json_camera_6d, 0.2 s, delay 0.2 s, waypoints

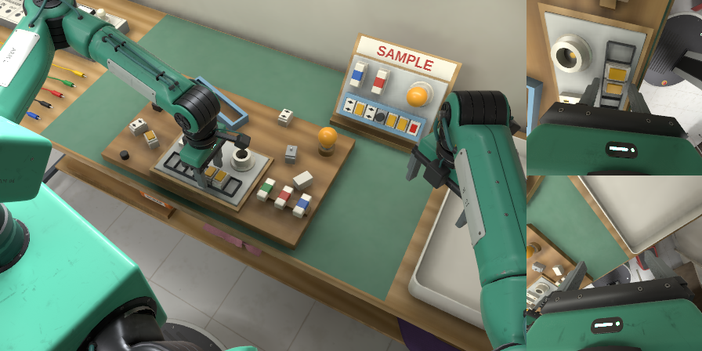R 307 37 849, 4 58 81, 56 66 -50, 110. L -121 -7 1090, 3 58 81, -49 72 -49, 54. Camera 942, -4 -58 -81
{"right": {"position": [0.307, 0.037, 0.849], "rotation": [0.829, -0.473, 0.300, 0.559, 0.662, -0.500], "gripper": 0.110}, "left": {"position": [-0.121, -0.007, 1.090], "rotation": [0.872, 0.381, -0.309, -0.489, 0.720, -0.492], "gripper": 0.054}}

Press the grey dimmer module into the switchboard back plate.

{"right": {"position": [0.307, 0.037, 0.850], "rotation": [0.827, -0.474, 0.301, 0.560, 0.661, -0.499], "gripper": 0.110}, "left": {"position": [-0.100, -0.029, 1.074], "rotation": [0.869, 0.383, -0.314, -0.494, 0.723, -0.483], "gripper": 0.054}}
